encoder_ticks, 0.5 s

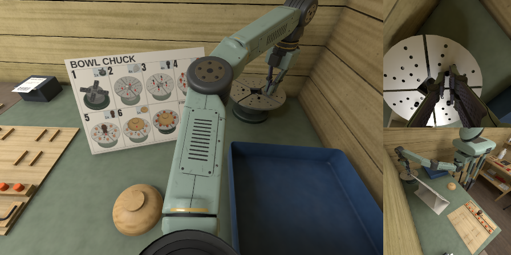R joints 3 108 87 50 78 103 0, 795 -318 973, 0 0 -100, -82 -57 0, 8. Torso joints 599. Base. Head -2 45. Camera 237 -3 1331, 71 -2 -71, -3 -100 0
2081,3272,3037,2617,2936,3225,2052,8,599,0,0,2048,2025,2560

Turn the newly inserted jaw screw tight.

2094,3260,3016,2587,2965,3240,2783,0,599,0,0,2048,2024,2560
